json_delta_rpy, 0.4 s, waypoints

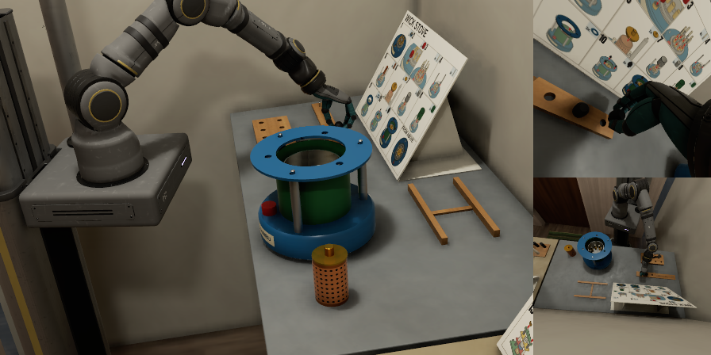R 508 337 63, 0 0 -100, 100 0 0, 17, tips 12 24 104, 20 52 106, 5 54 105. Base. Camera 616 -1187 734, -17 87 -46, 98 14 -10

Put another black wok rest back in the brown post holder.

{"arm": {"position": {"x": -2.5, "y": 0.2, "z": -9.8}, "grip": 0.03, "thumb": {"thumb_x": 1.9, "thumb_y": 13.6, "thumb_z": -4.4}, "index": {"index_x": -1.2, "index_y": -8.3, "index_z": -2.3}, "middle": {"middle_x": -0.1, "middle_y": -6.6, "middle_z": -2.3}}, "base": {"forward": -0.2, "left": 0.1, "turn_left": 0.0}}
